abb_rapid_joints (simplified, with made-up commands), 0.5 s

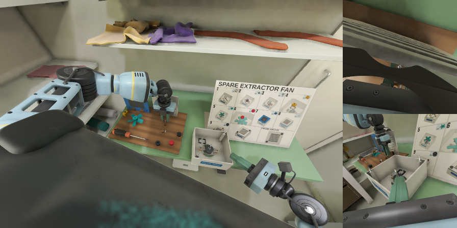R joints 4 25 -6 124 -102 53 -52, 388 -126 952, 47 84 -26, 87 -49 0, 0. L joints 97 41 -104 90 -94 72 -119, 495 242 895, -2 -1 -100, 19 -98 0, 20. Torso joints 495. Base. Camera 115 32 1418, 61 27 -74, 41 -91 0
T_ROB_R: MoveAbsJ [3.6,24.6,-6.1,123.6,-102.4,53.3,-51.7], v10, fine, tool0;
T_ROB_R: g_MoveTo 0.0;
T_ROB_L: MoveAbsJ [96.6,41.3,-103.7,90.4,-94.2,72.4,-118.7], v10, fine, tool0;
T_ROB_L: g_MoveTo 19.5;
Set_torso [495.0];
Set_base [0.0,0.0,0.0];

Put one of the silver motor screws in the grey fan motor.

T_ROB_R: MoveAbsJ [3.4,24.5,-6.2,123.1,-102.2,53.1,-52.5], v10, fine, tool0;
T_ROB_L: MoveAbsJ [96.9,41.3,-103.5,90.5,-94.1,72.8,-118.7], v10, fine, tool0;
T_ROB_L: g_MoveTo 0.0;
Set_base [0.2,0.0,0.0];
